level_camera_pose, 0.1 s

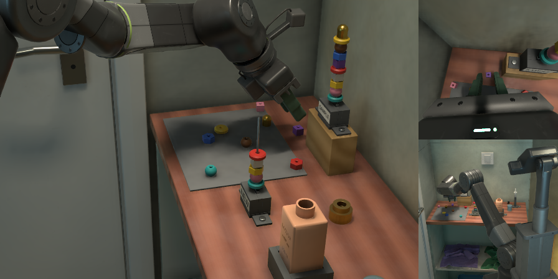R 143 554 1026, 52 82 24, 42 0 -91, 26. Camera 1468, 0 51 86, 100 0 0
R536638506552582524542500409026

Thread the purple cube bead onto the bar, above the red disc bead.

R536640507552582524542500409026
